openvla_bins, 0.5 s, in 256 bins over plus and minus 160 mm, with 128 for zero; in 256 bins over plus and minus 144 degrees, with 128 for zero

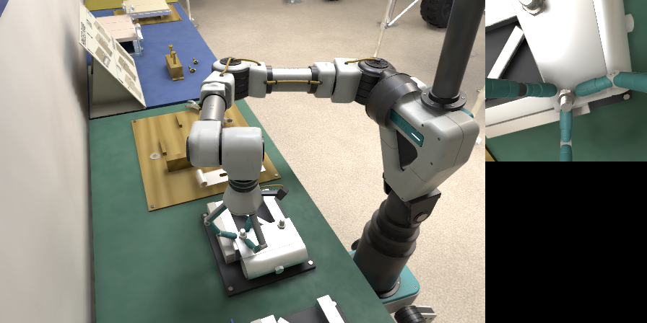R 0 194 820, 0 75 66, -47 59 -66, 25, tips 0 -19 167, 16 9 167, -17 10 167. Base. Camera 730, 0 -75 -66

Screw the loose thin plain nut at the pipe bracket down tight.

128 128 128 128 140 138 21 128 133 128 124 126 128 132 125 128 128 128 128
